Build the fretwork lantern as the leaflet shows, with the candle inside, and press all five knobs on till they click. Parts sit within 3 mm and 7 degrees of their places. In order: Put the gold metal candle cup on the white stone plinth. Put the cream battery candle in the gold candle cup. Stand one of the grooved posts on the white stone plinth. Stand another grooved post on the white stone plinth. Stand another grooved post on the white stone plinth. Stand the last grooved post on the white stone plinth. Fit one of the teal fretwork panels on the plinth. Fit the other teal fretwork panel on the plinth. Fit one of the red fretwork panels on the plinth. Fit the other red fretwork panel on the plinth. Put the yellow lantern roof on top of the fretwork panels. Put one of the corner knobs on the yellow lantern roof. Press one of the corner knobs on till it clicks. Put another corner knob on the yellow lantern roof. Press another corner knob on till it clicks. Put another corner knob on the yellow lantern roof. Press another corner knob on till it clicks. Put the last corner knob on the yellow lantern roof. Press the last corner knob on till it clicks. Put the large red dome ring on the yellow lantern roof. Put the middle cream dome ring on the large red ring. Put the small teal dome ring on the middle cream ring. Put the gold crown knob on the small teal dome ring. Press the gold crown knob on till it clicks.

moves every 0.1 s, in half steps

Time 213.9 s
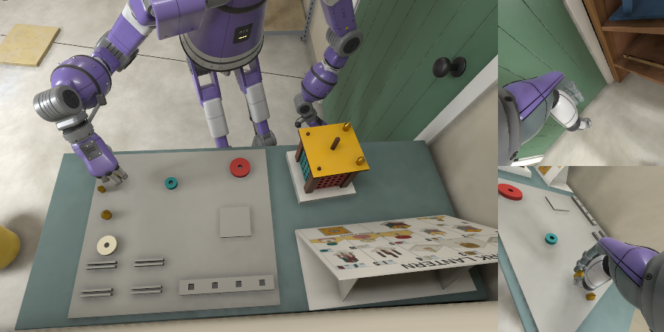C562 R418674331500600500559500419007t515535624i524557626m507555626r490542556e406648420 L579777431492600502403492524040t515481624i521426625m504426625r488425622e580658453

R603478466498492498500
R606476469498492498500
R605476474500492498500e509518443
R608476477500492498500e514520436
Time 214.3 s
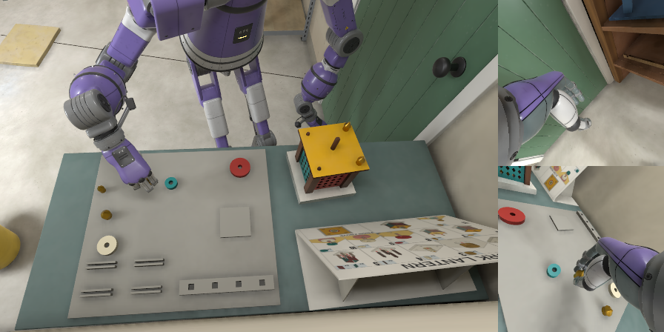C562 R440670325501600500563499423007t515535624i524557626m507555626r490542556e407651409 L579776431492600502403492524040t515481624i521426625m504426625r488425622e580658453

R608476477500492498500
R610474481497492496500
R609472483497492496500
R610472487500492498500e533512418
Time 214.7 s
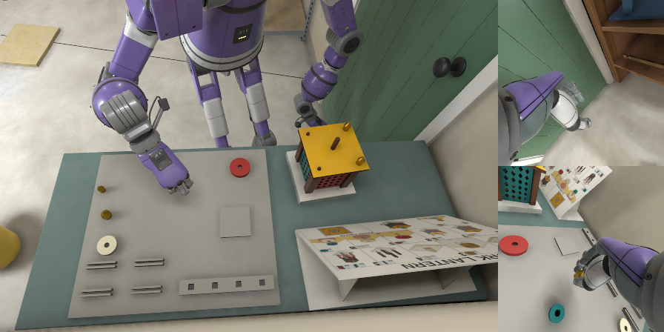C562 R463664321502600499568498426007t515535624i524557626m507555626r490542556e410654394 L579776431492600502403492524040t515481624i521426625m504426625r488425622e580658453

R606472490500492498500e543512416
R608470491497492496500e551510417
R609470493497492496500e560508419
R609468497500492498500e572504421
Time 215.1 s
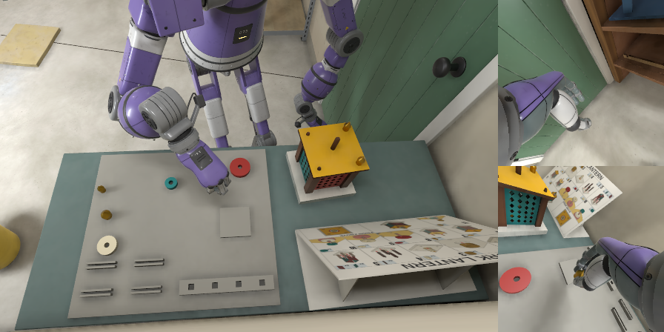C562 R486658320503600498572497430007t515535624i524557626m507555626r490542556e420656376 L579776431492600502403492524040t515481624i521426625m504426625r488425622e581658453

R608470500500492498500e580502428
R608470501500492498500e585500435
R609468505499492496500e591498442
R607466508497492496500e594492449
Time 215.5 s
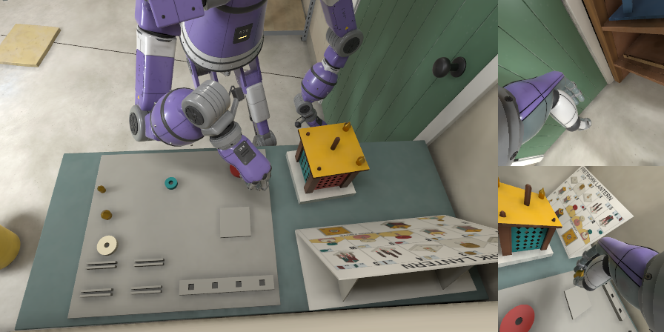C562 R509652320504600498575496434007t515535624i524557626m507555626r490542556e438656361 L578777431492600502403492524040t515481624i521426625m504426625r488425622e580658453

R608468512498492498500
R607470514500492498500
R605470518500492498500
R600474519500492498500
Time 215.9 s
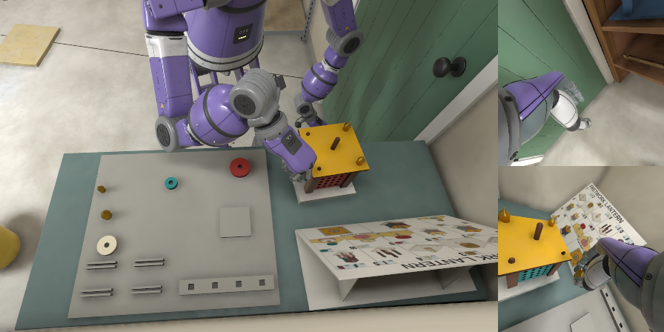C562 R531645323504600498579495439007t515535624i524557626m507555626r490542556e458653353 L579776431492600502403492524040t515481624i521426625m504426625r488425622e580658453

R591480519497494496500e558470473
R569494517498496498500e523470471
R545504514500498498500e506476477
R522506508e500490488
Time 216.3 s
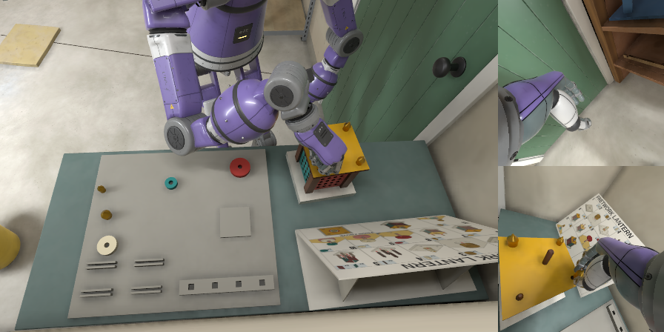C562 R544644326505600497580494441007t515535624i524557626m507555626r490542556e466647348 L579777431492600502403492524040t515481624i521426625m504426625r488425622e580658453

hold
R500500500
hold
R500502498
R500504498t500511496m500496498r500501500
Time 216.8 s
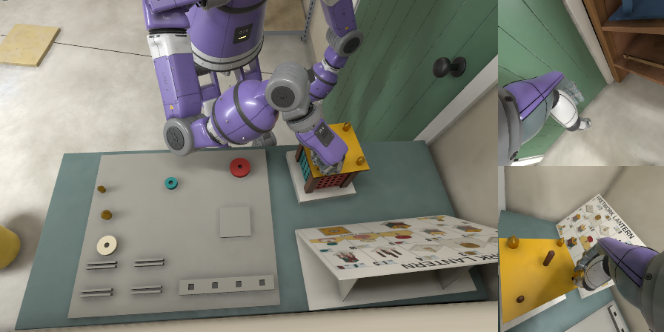C562 R544645326506600497580494441007t515535624i524557626m507555626r490542556e466647347 L579776431492600502403492524040t515481624i521426625m504426625r488425622e580658453

R498506498500498500500
R498506500
R500506500
R500508500
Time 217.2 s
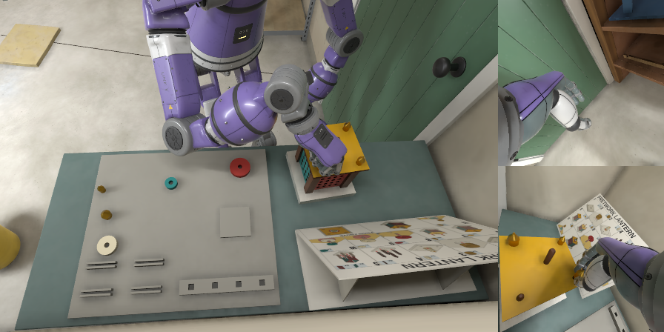C562 R544646326506600497581494442007t515535624i524557626m507556626r490543556e465647348 L579776431492600502403492524040t515481624i521426625m504426625r488425622e580658453

R500508500
R500508500
R500510500
R500508500
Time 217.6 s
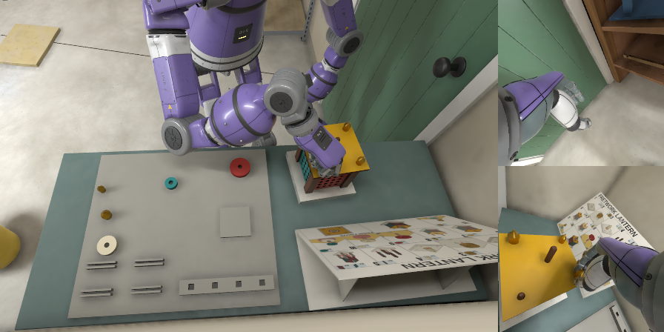C562 R544648326506600497581494442007t515535624i524557626m507556626r490543556e464648348 L579776431492600502403492524040t515481624i521426625m504426625r488425622e580658453

R500504500
R500500500
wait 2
Rt501510497i498493497m499495498
hold
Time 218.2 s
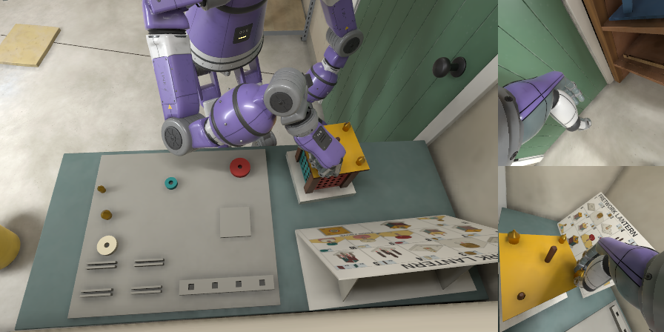C562 R544648326506600497581494442007t515535624i524557625m506556626r490543556e464648348 L578777431492600502403492524040t515481624i521426625m504426625r488425622e580658453

hold
Rt501506499i499496499m500497499
Rt500501500i500499500m500499500
Rt500499500i500501500m500501500
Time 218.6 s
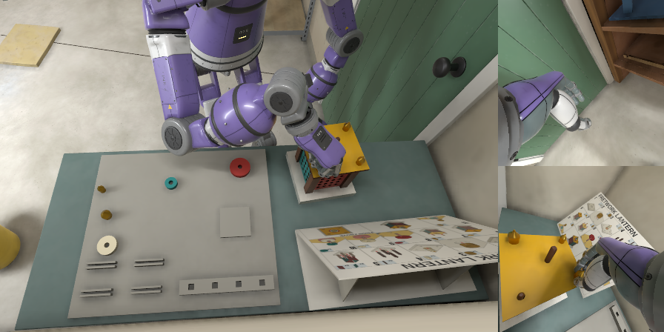C562 R544647326506600497581494442008t515534624i524558626m506556626r490543556e464648348 L579776431492600502403492524040t515481624i521426625m504426625r488425622e580658453

Rt500499500i500501500m500502500
Rt500498500i500502500m500503500
Rt500497500i500503500m500503500
Rt500492500i500508500m500510500r500499503
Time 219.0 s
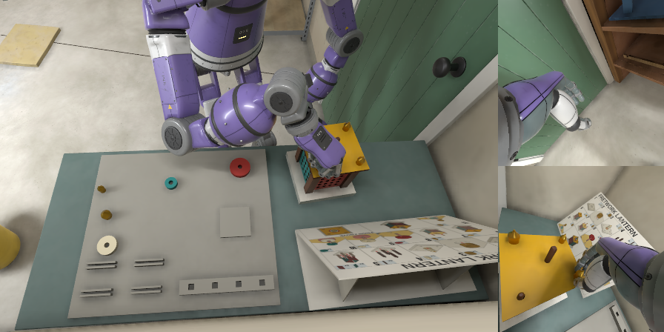C562 R544647326506600497581494442014t515532624i524561626m506560626r490543556e464648348 L579777431492600502403492524040t515481624i521426625m504426625r488425622e580658453

Rt500490500m500509499r500499505
Rt501490500r500499505
Rt501491500r500499505
R500498500i499500500r500499505
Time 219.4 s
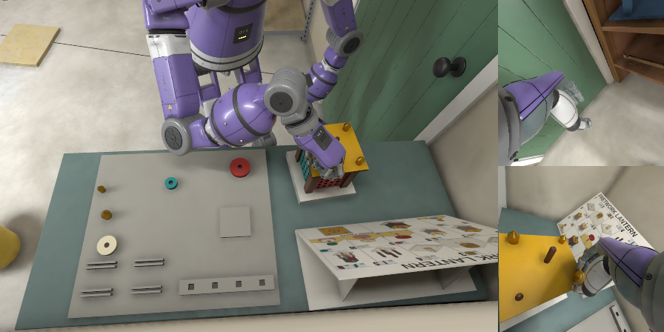C562 R544647326505600497581494442031t515522624i524567626m506568625r490541563e464648348 L579777431492600502403492524040t515481624i521426625m504426625r488425622e580658453

R500492502497500496500r500499504
R501484504495502493500t500500501
R499482504493502493500t500505501
R499484504495500495500t500506500m500499500
